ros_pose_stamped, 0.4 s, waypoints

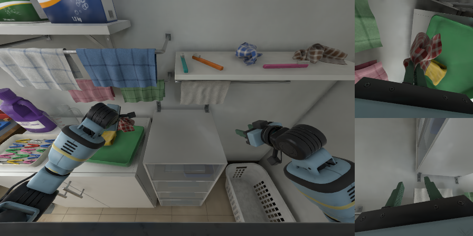R 490 -290 1014, 76 10 -64, -30 93 -20, 51. L 592 308 981, 67 26 -70, -74 10 -67, 4. Base. Head 0 43. Camera 151 0 1398, 73 0 -68, 0 -100 0
right_pose: {position: {x: 0.4897, y: -0.2901, z: 1.0138}, orientation: {x: -0.179, y: 0.887, z: -0.027, w: 0.424}}
right_gripper: {position: 0.0510}
left_pose: {position: {x: 0.5920, y: 0.3076, z: 0.9806}, orientation: {x: -0.652, y: 0.651, z: -0.158, w: 0.355}}
left_gripper: {position: 0.0038}
base: {forward: 0.0000, left: 0.0000, turn_left: 0.000}
head: {pan: 0.001, tilt: 0.752}

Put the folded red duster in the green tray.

right_pose: {position: {x: 0.4897, y: -0.2901, z: 1.0140}, orientation: {x: -0.180, y: 0.887, z: -0.027, w: 0.425}}
left_pose: {position: {x: 0.6149, y: 0.3037, z: 0.9414}, orientation: {x: -0.654, y: 0.650, z: -0.157, w: 0.354}}
left_gripper: {position: 0.0000}
base: {forward: 0.0002, left: -0.0002, turn_left: 0.000}
